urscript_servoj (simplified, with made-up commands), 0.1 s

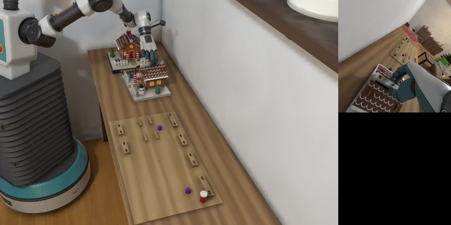R joints -21 135 103 104 -81 150, 427 -536 145, -3 -1 -100, -61 -79 3, 15, tips 15 32 124, 24 62 125, 6 62 125, -10 43 55, -22 42 51. Torso joints 185. Base. Camera -789 -1414 955, 68 42 -60, 55 -83 3
servoj([-0.3627, 2.3599, 1.8031, 1.8152, -1.4180, 2.6228])
rq_move(215)
set_thumb([0.015, 0.032, 0.124])
set_index([0.024, 0.062, 0.125])
set_middle([0.006, 0.062, 0.125])
set_ring([-0.010, 0.043, 0.055])
set_little([-0.022, 0.042, 0.051])
set_torso([0.185])
set_base([0.000, 0.000, 0.0000])

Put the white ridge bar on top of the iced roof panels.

servoj([-0.3639, 2.3603, 1.8023, 1.8161, -1.4174, 2.6231])
rq_move(196)
set_thumb([0.015, 0.028, 0.124])
set_index([0.023, 0.066, 0.125])
set_middle([0.006, 0.066, 0.125])
set_ring([-0.010, 0.044, 0.055])
set_base([0.000, 0.000, 0.0003])
